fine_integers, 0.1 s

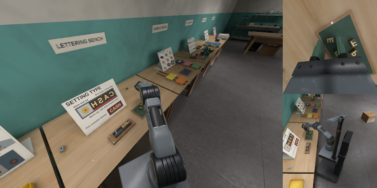R 636 -228 77, 4 -53 -85, -100 -8 0, 34. Base. Camera 17 131 732, 68 -31 -66, -42 -91 0
63649,-22808,7736,19929,-18336,5678,3449,0,0,0

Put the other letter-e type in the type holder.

63803,-23315,6929,19885,-18376,5667,3450,5,0,-4
